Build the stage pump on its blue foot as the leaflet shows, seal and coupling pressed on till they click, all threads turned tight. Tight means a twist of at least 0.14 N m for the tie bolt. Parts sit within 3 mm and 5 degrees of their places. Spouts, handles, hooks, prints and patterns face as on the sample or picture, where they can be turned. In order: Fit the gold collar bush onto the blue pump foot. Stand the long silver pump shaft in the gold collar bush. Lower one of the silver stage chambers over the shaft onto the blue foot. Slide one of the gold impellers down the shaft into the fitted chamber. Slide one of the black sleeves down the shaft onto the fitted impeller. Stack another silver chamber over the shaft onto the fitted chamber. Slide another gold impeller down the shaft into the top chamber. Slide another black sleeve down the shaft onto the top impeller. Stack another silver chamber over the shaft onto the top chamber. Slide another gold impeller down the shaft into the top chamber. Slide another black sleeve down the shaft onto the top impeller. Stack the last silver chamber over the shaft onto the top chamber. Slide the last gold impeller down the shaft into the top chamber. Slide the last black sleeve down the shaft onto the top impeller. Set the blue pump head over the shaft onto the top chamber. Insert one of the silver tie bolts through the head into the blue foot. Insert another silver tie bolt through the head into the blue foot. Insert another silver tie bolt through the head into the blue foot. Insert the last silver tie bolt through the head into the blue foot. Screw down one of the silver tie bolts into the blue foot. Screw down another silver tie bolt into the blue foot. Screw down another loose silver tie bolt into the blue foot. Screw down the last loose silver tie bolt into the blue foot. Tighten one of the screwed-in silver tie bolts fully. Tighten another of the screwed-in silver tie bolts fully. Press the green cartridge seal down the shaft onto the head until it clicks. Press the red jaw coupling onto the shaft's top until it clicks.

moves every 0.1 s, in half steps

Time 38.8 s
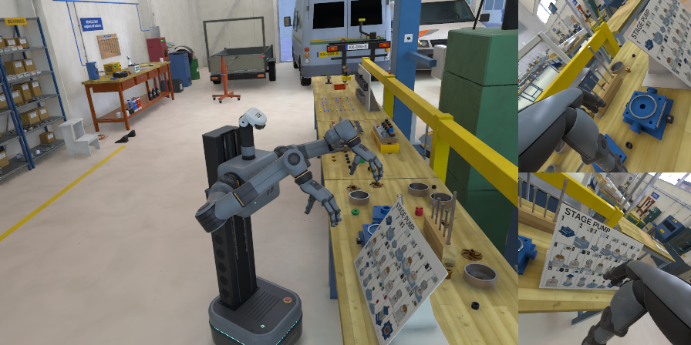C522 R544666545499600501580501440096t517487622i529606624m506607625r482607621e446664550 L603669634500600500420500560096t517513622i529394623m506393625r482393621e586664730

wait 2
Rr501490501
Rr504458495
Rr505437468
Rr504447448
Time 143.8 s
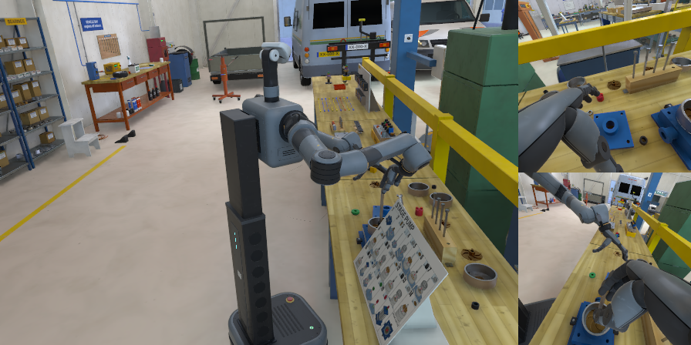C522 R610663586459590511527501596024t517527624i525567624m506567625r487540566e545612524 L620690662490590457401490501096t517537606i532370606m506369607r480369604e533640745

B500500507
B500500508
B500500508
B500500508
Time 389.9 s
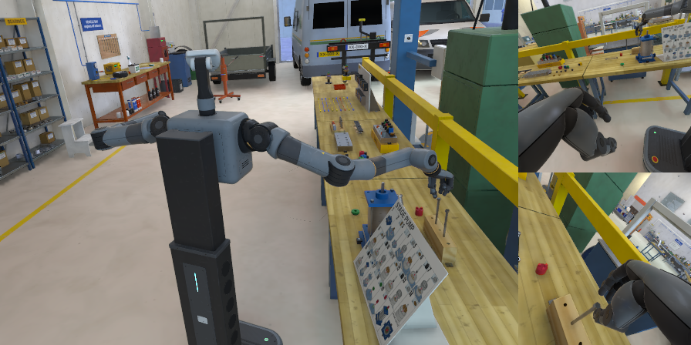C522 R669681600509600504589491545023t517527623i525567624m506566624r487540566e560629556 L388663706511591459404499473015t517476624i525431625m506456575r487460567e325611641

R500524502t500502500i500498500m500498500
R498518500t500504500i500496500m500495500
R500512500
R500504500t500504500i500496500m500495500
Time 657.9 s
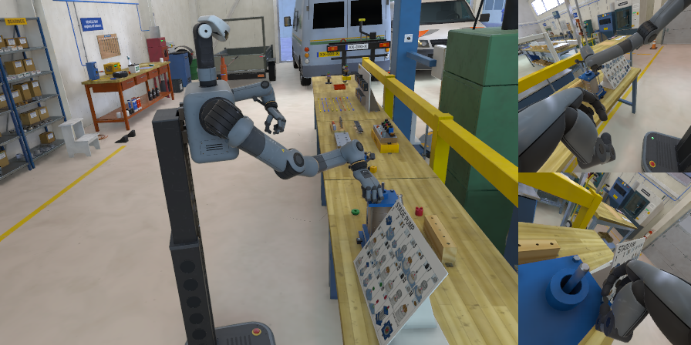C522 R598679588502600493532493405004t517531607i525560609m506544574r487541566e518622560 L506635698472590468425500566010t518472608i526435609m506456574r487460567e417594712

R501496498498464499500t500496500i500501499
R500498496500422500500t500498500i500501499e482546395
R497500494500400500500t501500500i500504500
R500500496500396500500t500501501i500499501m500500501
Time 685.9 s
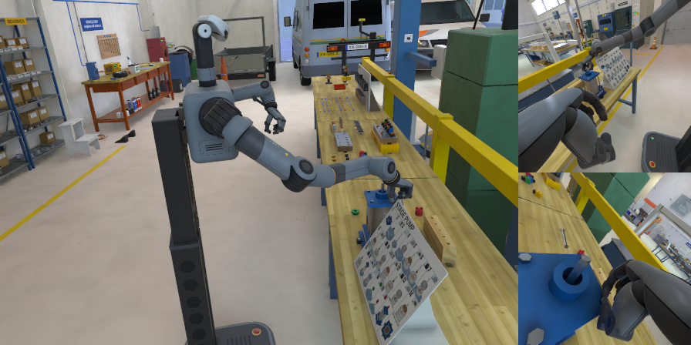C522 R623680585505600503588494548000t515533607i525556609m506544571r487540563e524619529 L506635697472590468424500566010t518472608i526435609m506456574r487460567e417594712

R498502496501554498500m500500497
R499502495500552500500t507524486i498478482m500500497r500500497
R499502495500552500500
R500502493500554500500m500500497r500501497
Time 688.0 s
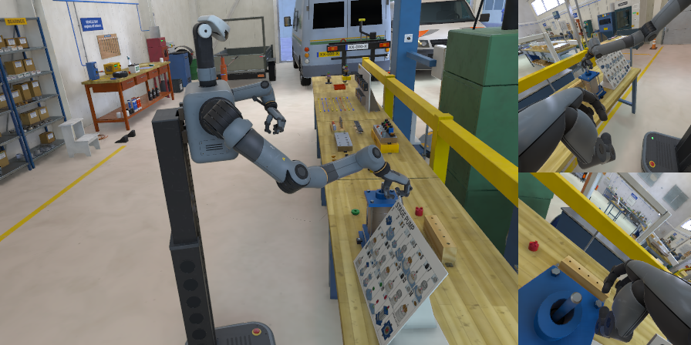C522 R623675585506600499600493493011t516527608i526565609m506544573r487540565e519624537 L506635697472590468425500566010t518472608i526435609m506456574r487460567e417594711

R500500500500470500500t502501500
R501502498500446500500 L501500498
R502502497500434500500
R504502498500432500500
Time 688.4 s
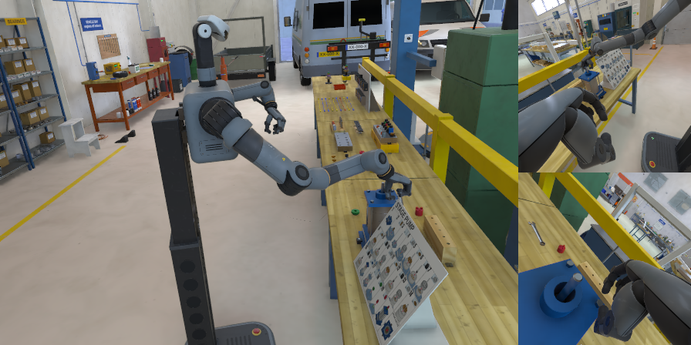C522 R623676585506600501595494531010t517528608i526564609m506544575r487540566e520623531 L506635697472590468425500566010t518472608i526435609m506456574r487460567e417594711

R503504499502438501500
R502508501502450501500
R502508501500472500500
R500508500
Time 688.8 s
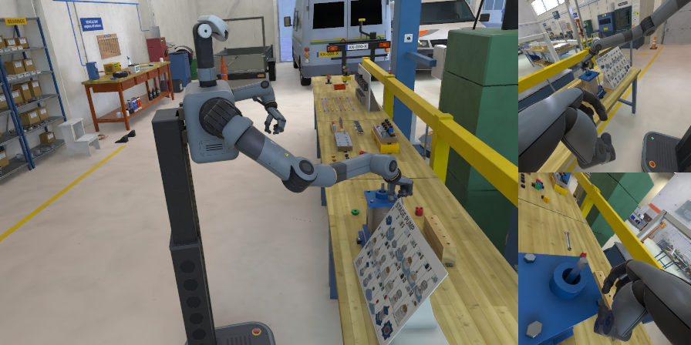C522 R623677585505600503581494558010t517528608i526564609m506544575r487540566e524618527 L506635697472590468425500566010t518472608i526435609m506456574r487460567e417594711

R500510500
R500512500t500502500i500497500
R502510501t500504500i500495500
R502508501
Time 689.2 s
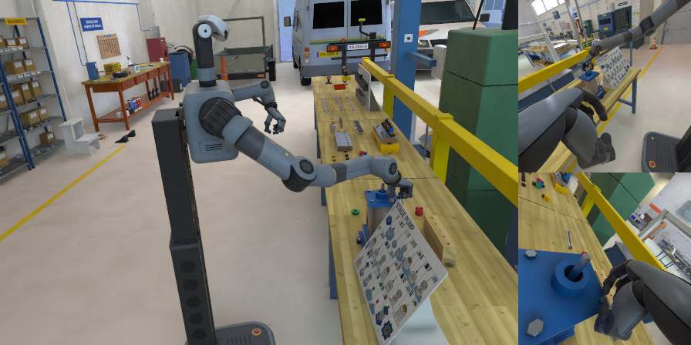C522 R623679585505600503582494558006t518530608i525561609m506544575r487540566e524618528 L506635697472590468425500566010t518472608i526435609m506456574r487460567e417594711

R502504501500502500500t500503500i500495500
R500502500500506500500t500502500i500495500
R500502500500508500500t500497500i500495500
R500502500500506500500t500499499i500499499
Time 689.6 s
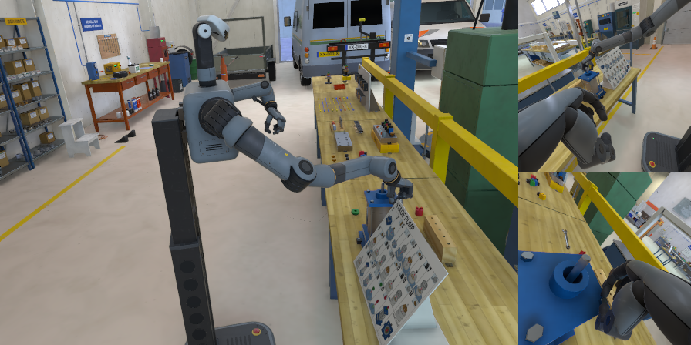C522 R624680585505600503584494554003t517530608i525556610m506544575r487540566e523619529 L506635697472590468425500566010t518472608i526435609m506456574r487460567e417594711

R500502500500506500500t501508496i499492495m500500498r500500499
R498502499500510500500t503518491i499485489m500500497r500500497
R498500499500526500500t504523488i499480485
R497500498500542500500m500500497r500500497
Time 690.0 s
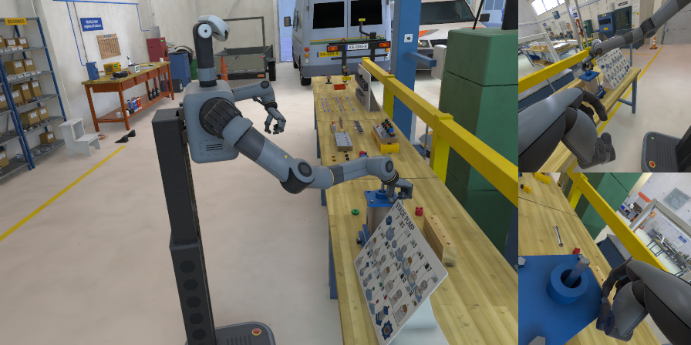C522 R623680585505600502591494542001t516532607i525556609m506544573r487540564e522621530 L506635697472590468425500566010t518472608i526435609m506456574r487460567e417594711

R498500496500552500500t505524487i498478484m500500497r500500497
R498502496500554500500m500500497
R498502496500552500500m500500497r500500497
R499502495500552500500t509523486i498478482m500500497r500500497e498506531
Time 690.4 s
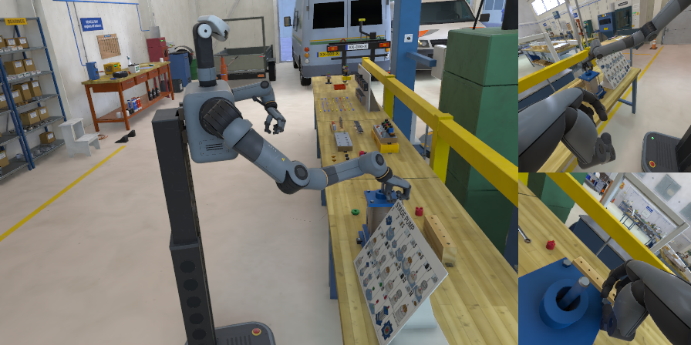C522 R623680585506600500600494505000t511534608i525556609m506544569r487540560e519625536 L506635698472590468424500566010t518472608i526435609m506456574r487460567e416594711

R499502495500554500500
R497502494500550500500m500500497r500501498
R497502494500532500500
R496502491t513523485m500500497r500501498 L499498497
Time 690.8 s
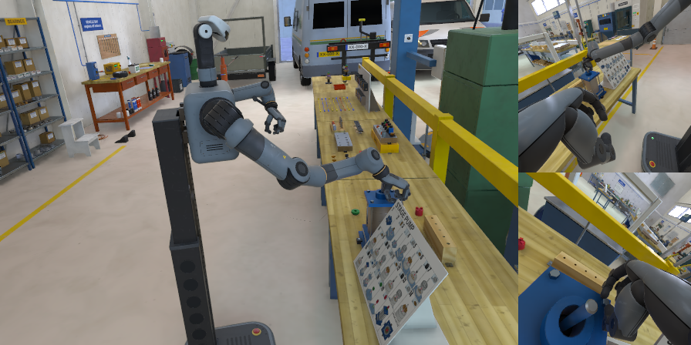C522 R623680586506600498597494477000t509534607i525555609m506544566r487541558e520624543 L506635698472590468424500566010t518472608i526435609m506456574r487460567e416594712

hold
hold
R498500492t511518491i499483488r500501500
R498496492t504506497i499493496
R495492493t500499500i500501500m500500501r500500501
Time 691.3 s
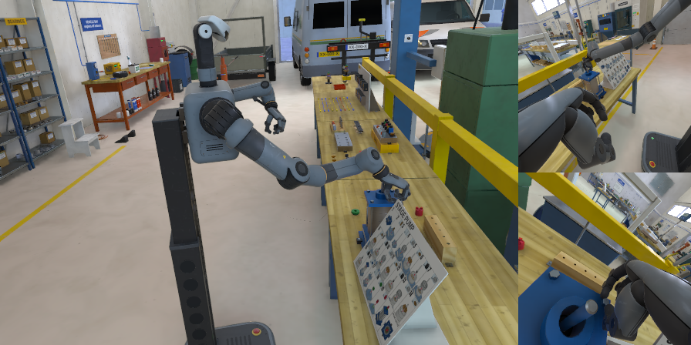C522 R623679586506600498597494477000t509535607i525555610m506544564r487542557e520624544 L506635698472590468424500566010t518472608i526435609m506456574r487460567e417594712

R493488492t500498500
R495478493t500497500i500502499r500499500
R496474495t499496500i500502499
R498480499t502494500i501506499m500500502r500499502
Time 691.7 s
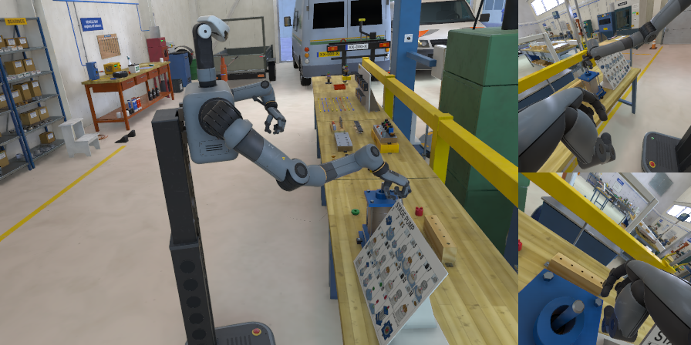C522 R622675584506600498597494476003t509532607i525558609m506544565r487541557e519624542 L506635697472590468425500566010t518472608i526435609m506456574r487460567e417594712

R501494503t505494500i501508500m500499505r500499505 L499502502
Rt507496501m500500506r500499505
Ri500503500m500500506r500499506
Rt504500501m500500505r500500505
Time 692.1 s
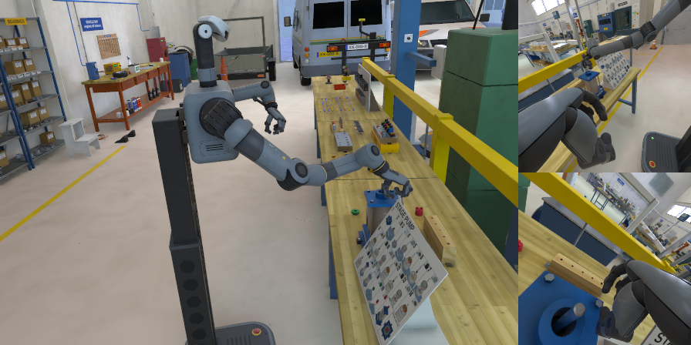C522 R623675585506600498597494476011t515527608i526565609m506544572r487540564e520624542 L506635697472590468425500566010t518472608i526435609m506456574r487460567e417594711

L498498499
Rt501501500m500500502
R499498497m500500501
L503500499
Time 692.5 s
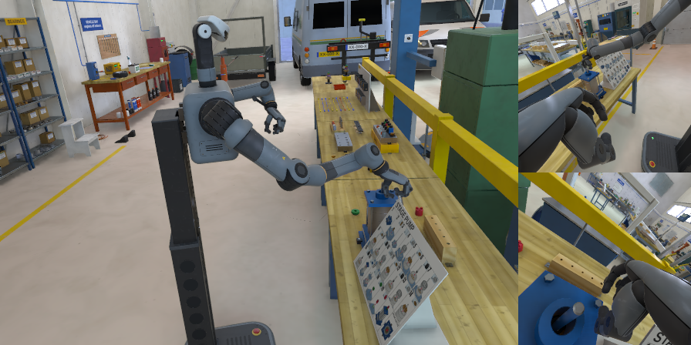C522 R622675584506600498597494476010t517528608i526565609m506544574r487540566e520624542 L506635697472590468425500566010t518472608i526435609m506456574r487460567e416594711

hold
hold
L498500499
R498494499
R498484499
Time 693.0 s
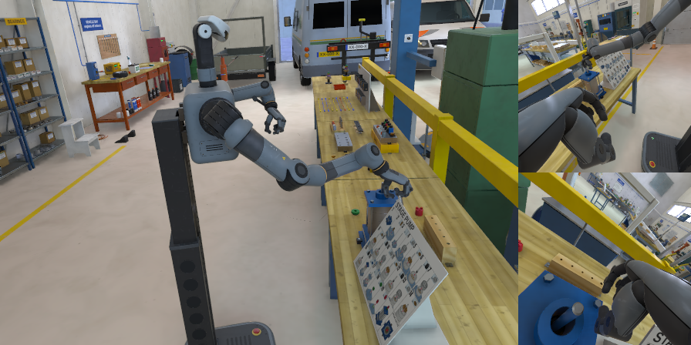C522 R622674584506600498597494476010t517528608i526565609m506544575r487540566e520625542 L506635697472590468425500566010t518472608i526435609m506456574r487460567e417594712

R493472500
R481466501500496500500
R458472501500492500500i500499500
R433486500500490500500
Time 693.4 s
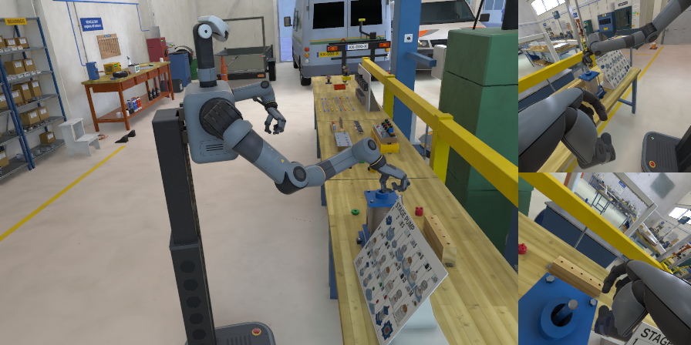C522 R618668585506600498598494479010t517528608i526565609m506544575r487540566e517627538 L506635697472590468425500566010t518472608i526435609m506456574r487460567e417594712

R420500502500488500500e453536454
R420512502498486499500
R432516502500488500500
R455514502499492502500
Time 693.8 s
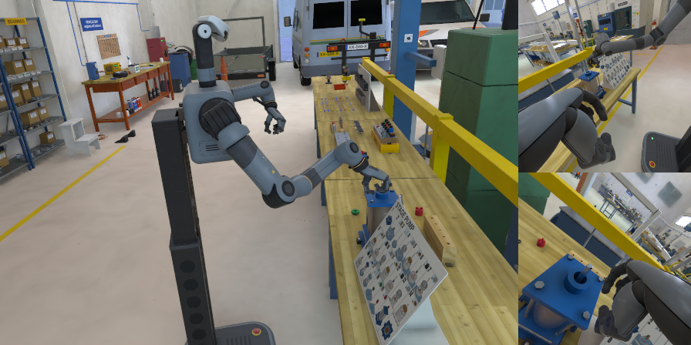C522 R602670585507600499599493488009t517528608i526564609m506544575r487540566e507634529 L506635697472590468425500566010t518472608i526435609m506456574r487460567e417594712

R477508503499496502500
R492504502
hold
hold
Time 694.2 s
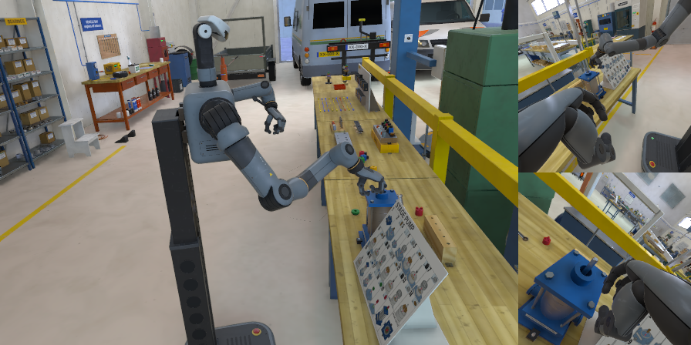C522 R599671585506600498599493490009t517528608i526564609m506544575r487540566e505635528 L506635697472590468425500566010t518472608i526435609m506456574r487460567e417594712

hold
R500510504
R501520510502506501500
R501522510502532501500
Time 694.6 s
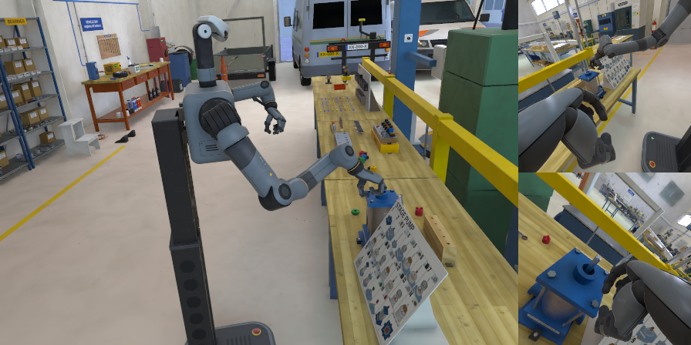C522 R599674586506600499599494485009t517528608i526564609m506544575r487540566e505636529 L506635697472590468425500566010t518472608i526435609m506456574r487460567e417594712

R500518504500556500500
R498514503498552499500e516492544
R498510503498534499500e522486517
R499510497500518500500e513490505
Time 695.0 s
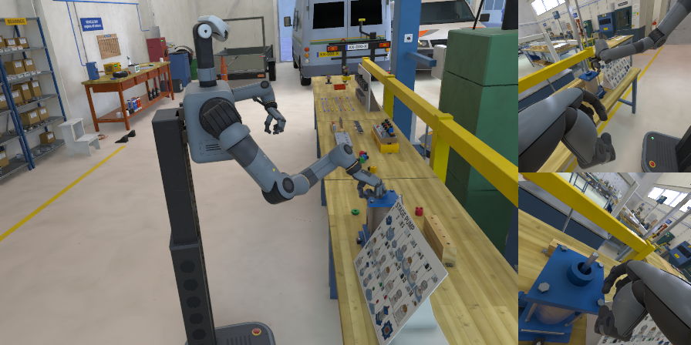C522 R598676587505600496589493455009t517528608i526564609m506544575r487540566e507634538 L506635698472590468425500566010t518472608i526435609m506456574r487460567e417594711

R500512496e503498502
R501512498
R500510500t501502500i500497500
R502508501t500504500i499495500
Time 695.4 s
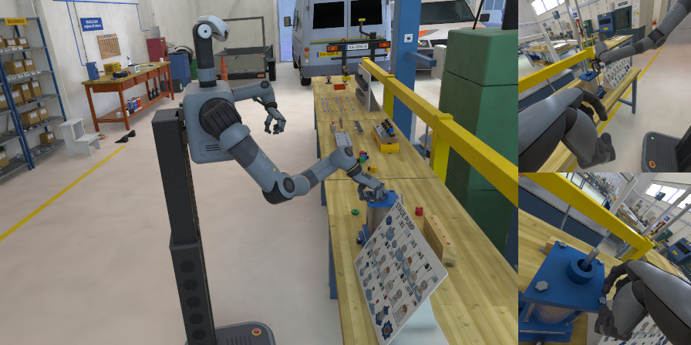C522 R599679587505600497588494453008t517529608i525563609m506544575r487540566e508634538 L506635697472590468425500566010t518472608i526435609m506456574r487460567e417594711

R503508499
R503504499500502500500t500503500i500495500
R500502500500506500500t500502500i499495500e508494498
R498502499500508500500i499495500e512492495
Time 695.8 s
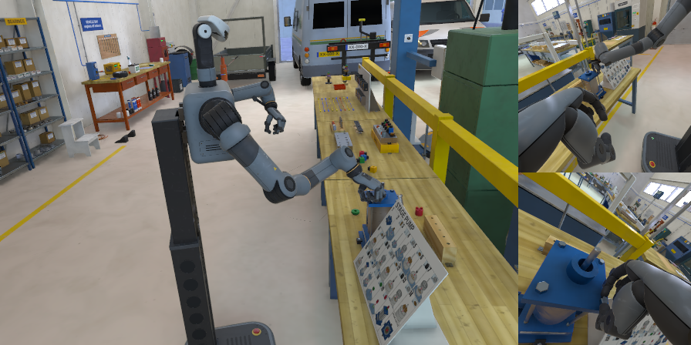C522 R599680587505600496587493451002t517532608i525557609m506544575r487540566e509634538 L506635697472590468425500566010t518472608i526435609m506456574r487460567e417594712

R499502497500508500500t500498500i500499500e511492497
R498502499500506500500t501507496i499492495m500500499r500500499
R498502499500510500500t503517491i499484489m500500497r500500497
R497500501500526500500t504523487i498479484e517488519
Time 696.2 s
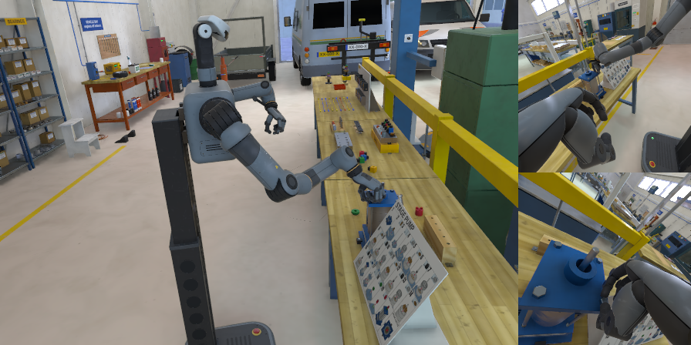C522 R599680587505600496583494444001t517533607i525556609m506544573r487540564e510633539 L506635697472590468425500566010t518472608i526435609m506456574r487460567e417594712

R497500501500542500500m500500497r500500497
R496500500500550500500t505524486i498477483m500500497r500500497
R496500500500552500500m500500497e517478558
R496500500499554502500m500500497r500500497
